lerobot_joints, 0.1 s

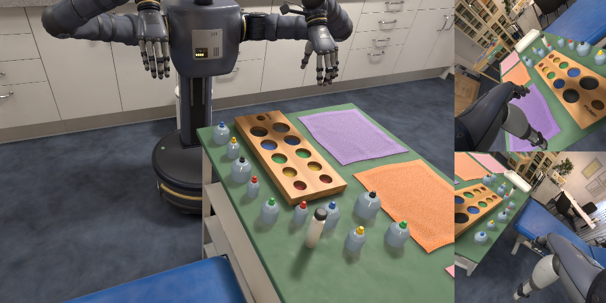R joints 118 56 -77 114 87 -97 57, 474 -224 233, 0 0 -100, 100 0 0, 96, tips 15 -12 123, 21 106 124, 4 106 125, -13 107 122, -28 104 102. L joints 100 54 -66 110 76 -97 52, 523 233 189, 0 0 -100, -100 0 0, 96, tips 15 12 123, 21 -106 124, 4 -106 125, -13 -107 122, -28 -104 102. Torso joints 451. Base. Camera 1310 -314 600, -73 26 -63, 30 95 5
{"right_j1.pos": 117.7, "right_j2.pos": 55.9, "right_j3.pos": -76.8, "right_j4.pos": 114.1, "right_j5.pos": 87.5, "right_j6.pos": -97.1, "right_j7.pos": 57.4, "right_grip.pos": 100, "right_thumb_x.pos": 14.9, "right_thumb_y.pos": -12.0, "right_thumb_z.pos": 123.1, "right_index_x.pos": 21.1, "right_index_y.pos": 105.6, "right_index_z.pos": 124.3, "right_middle_x.pos": 3.9, "right_middle_y.pos": 106.3, "right_middle_z.pos": 125.3, "right_ring_x.pos": -12.6, "right_ring_y.pos": 106.7, "right_ring_z.pos": 121.6, "right_little_x.pos": -28.1, "right_little_y.pos": 104.3, "right_little_z.pos": 102.2, "left_j1.pos": 100.1, "left_j2.pos": 53.7, "left_j3.pos": -66.1, "left_j4.pos": 110.3, "left_j5.pos": 76.0, "left_j6.pos": -96.8, "left_j7.pos": 52.4, "left_grip.pos": 100, "left_thumb_x.pos": 15.1, "left_thumb_y.pos": 12.0, "left_thumb_z.pos": 123.1, "left_index_x.pos": 21.1, "left_index_y.pos": -105.7, "left_index_z.pos": 124.2, "left_middle_x.pos": 4.0, "left_middle_y.pos": -106.2, "left_middle_z.pos": 125.3, "left_ring_x.pos": -12.5, "left_ring_y.pos": -106.9, "left_ring_z.pos": 121.5, "left_little_x.pos": -28.1, "left_little_y.pos": -104.4, "left_little_z.pos": 102.2, "t1.pos": 451.1, "forward.pos": 0.0, "left.pos": 0.0, "turn_left.pos": 0.0}

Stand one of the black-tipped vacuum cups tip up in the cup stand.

{"right_j1.pos": 117.7, "right_j2.pos": 55.9, "right_j3.pos": -76.8, "right_j4.pos": 114.1, "right_j5.pos": 87.5, "right_j6.pos": -97.1, "right_j7.pos": 57.4, "right_grip.pos": 100, "right_thumb_x.pos": 14.9, "right_thumb_y.pos": -12.0, "right_thumb_z.pos": 123.1, "right_index_x.pos": 21.1, "right_index_y.pos": 105.6, "right_index_z.pos": 124.3, "right_middle_x.pos": 3.9, "right_middle_y.pos": 106.3, "right_middle_z.pos": 125.3, "right_ring_x.pos": -12.6, "right_ring_y.pos": 106.7, "right_ring_z.pos": 121.6, "right_little_x.pos": -28.1, "right_little_y.pos": 104.3, "right_little_z.pos": 102.2, "left_j1.pos": 100.1, "left_j2.pos": 53.7, "left_j3.pos": -66.1, "left_j4.pos": 110.3, "left_j5.pos": 76.0, "left_j6.pos": -96.8, "left_j7.pos": 52.4, "left_grip.pos": 100, "left_thumb_x.pos": 15.1, "left_thumb_y.pos": 12.0, "left_thumb_z.pos": 123.1, "left_index_x.pos": 21.1, "left_index_y.pos": -105.7, "left_index_z.pos": 124.2, "left_middle_x.pos": 4.0, "left_middle_y.pos": -106.2, "left_middle_z.pos": 125.3, "left_ring_x.pos": -12.5, "left_ring_y.pos": -106.9, "left_ring_z.pos": 121.5, "left_little_x.pos": -28.1, "left_little_y.pos": -104.4, "left_little_z.pos": 102.2, "t1.pos": 451.1, "forward.pos": 0.0, "left.pos": 0.0, "turn_left.pos": 0.0}
